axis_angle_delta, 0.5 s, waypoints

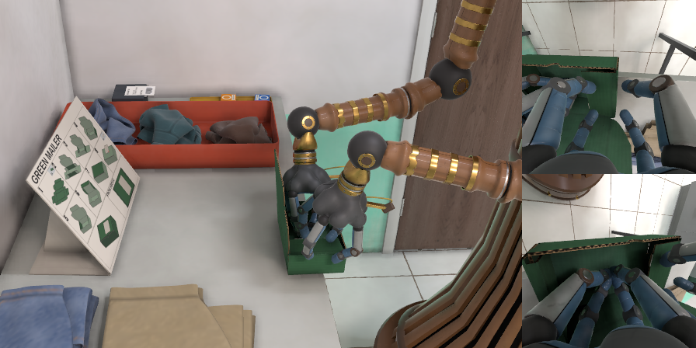R 539 -1 22, -2 47 -88, 69 64 33, 0, tips 0 -5 178, 11 2 181, 3 12 181, -7 5 179. L 528 113 80, 25 -13 -96, -68 69 -26, 71, tips 0 45 179, 43 -3 178, 0 -45 179, -45 0 179. Base. Camera 780 1220 976, -8 -84 -53, -100 8 2

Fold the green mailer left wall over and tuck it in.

right position: -0.1 0.0 -0.8; rotation: -0.78 0.57 -0.25 0.3; thumb: 0.0 2.6 -1.9; index: -4.5 -0.1 -3.8; middle: -0.3 -4.6 -3.7; ring: 4.2 -0.5 -3.5
left position: 0.2 0.0 -2.0; rotation: -0.18 0.98 -0.01 8.1; gripper: 7.1; index: 0.7 0.3 0.2; middle: 0.0 0.0 0.0; ring: 0.0 0.0 0.0
base: 0.0 0.0 0.0
